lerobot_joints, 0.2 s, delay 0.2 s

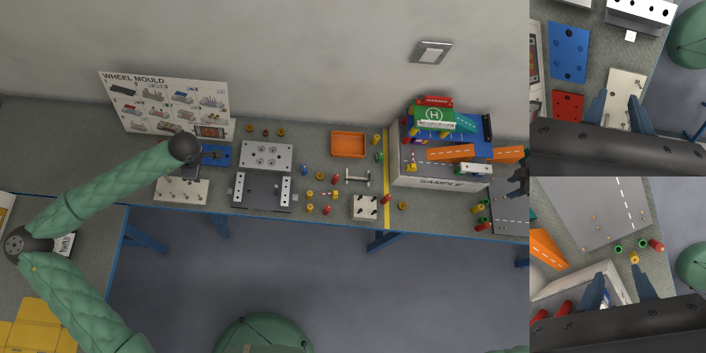R joints 93 85 -78 87 89 -105 -72, 643 -800 173, 0 0 -100, -96 28 0, 44. L joints 93 51 -82 113 -84 98 -33, 706 217 137, 0 0 -100, -99 10 0, 34. Torso joints 497. Base. Camera 280 -7 1248, 35 0 -94, 0 -100 0
{"right_j1.pos": 93.1, "right_j2.pos": 85.2, "right_j3.pos": -78.0, "right_j4.pos": 87.5, "right_j5.pos": 89.3, "right_j6.pos": -104.7, "right_j7.pos": -71.8, "right_grip.pos": 40, "left_j1.pos": 93.3, "left_j2.pos": 51.2, "left_j3.pos": -82.3, "left_j4.pos": 113.1, "left_j5.pos": -84.4, "left_j6.pos": 98.1, "left_j7.pos": -33.4, "left_grip.pos": 31, "t1.pos": 496.8, "forward.pos": 0.0, "left.pos": 0.0, "turn_left.pos": 0.0}

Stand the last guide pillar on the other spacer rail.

{"right_j1.pos": 93.0, "right_j2.pos": 85.2, "right_j3.pos": -78.0, "right_j4.pos": 87.4, "right_j5.pos": 89.3, "right_j6.pos": -104.6, "right_j7.pos": -71.9, "right_grip.pos": 40, "left_j1.pos": 92.7, "left_j2.pos": 58.4, "left_j3.pos": -82.0, "left_j4.pos": 111.0, "left_j5.pos": -85.3, "left_j6.pos": 98.8, "left_j7.pos": -42.9, "left_grip.pos": 31, "t1.pos": 497.5, "forward.pos": 0.0, "left.pos": 0.0, "turn_left.pos": 0.0}
